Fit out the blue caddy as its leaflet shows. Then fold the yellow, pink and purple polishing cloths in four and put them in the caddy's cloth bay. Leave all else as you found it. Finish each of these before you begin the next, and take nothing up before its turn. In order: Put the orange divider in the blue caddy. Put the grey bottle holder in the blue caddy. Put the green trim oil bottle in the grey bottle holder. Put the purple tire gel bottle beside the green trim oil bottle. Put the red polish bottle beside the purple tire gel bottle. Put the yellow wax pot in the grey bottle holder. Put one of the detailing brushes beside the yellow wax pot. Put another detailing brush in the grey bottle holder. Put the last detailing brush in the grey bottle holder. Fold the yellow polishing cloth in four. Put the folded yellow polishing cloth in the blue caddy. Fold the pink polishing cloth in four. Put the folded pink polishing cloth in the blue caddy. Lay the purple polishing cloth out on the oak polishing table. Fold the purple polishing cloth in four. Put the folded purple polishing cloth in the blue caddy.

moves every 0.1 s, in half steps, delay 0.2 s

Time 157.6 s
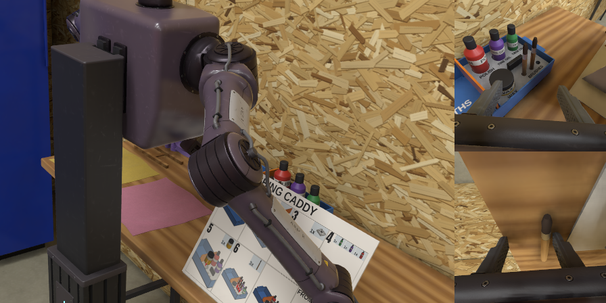C523 R586709484544582538436500576064e505594460 L511667627581555480476500403079e403593684

R498498501
R498498501499500498492
R497498499
R497498499500500500500
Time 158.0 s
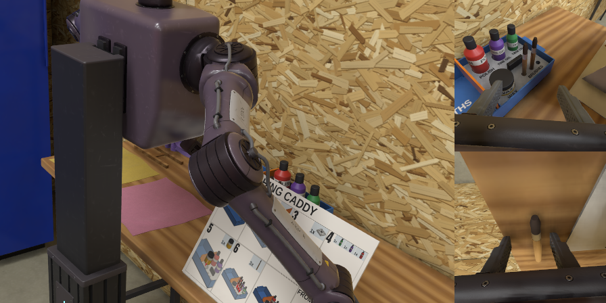C523 R586709484544582537436500576048e505594460 L511667627581555480476500403079e403593684

R497498499500500500492
hold
hold
R498498501500500500492
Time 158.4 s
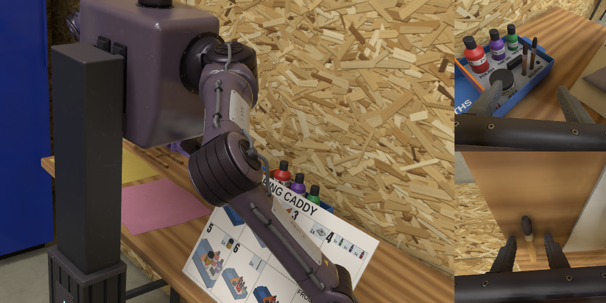C523 R586709484544582537436500576040e505594460 L511667627581555480476500403079e403593684

hold
R498498501500500500492
hold
R497498499500500500492
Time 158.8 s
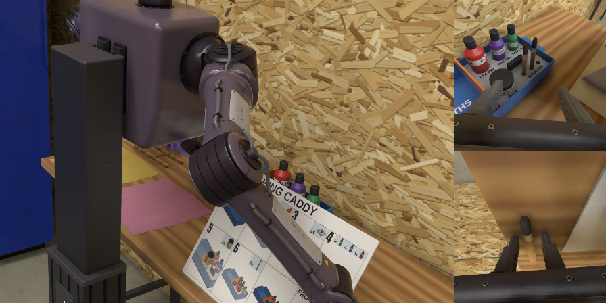C523 R586709484544582537436500576024e505594460 L511667627581555480476500403079e403593684

hold
R497498499500500500493
hold
hold
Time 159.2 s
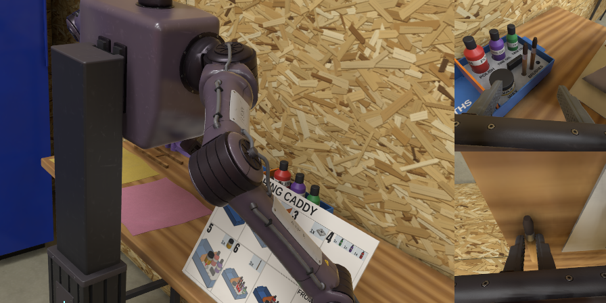C523 R586709484544582537436500576013e505594460 L511667627581555480476500403079e403593684

hold
R497498499500500500493
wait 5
R499496498
R501492494
R503486491
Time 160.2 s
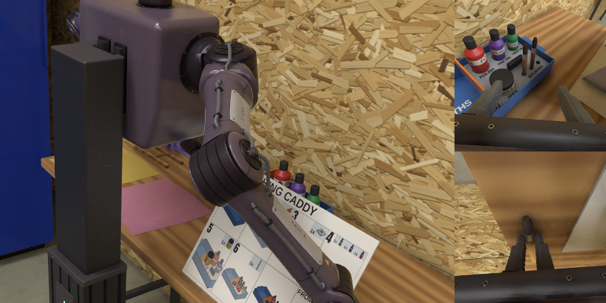C523 R586709484544582537436500576013e505594460 L511667627581555480476500403079e403593684

R503482486
R506476484
R514468481500502500500e501486497
R520460479501504504500e505482497
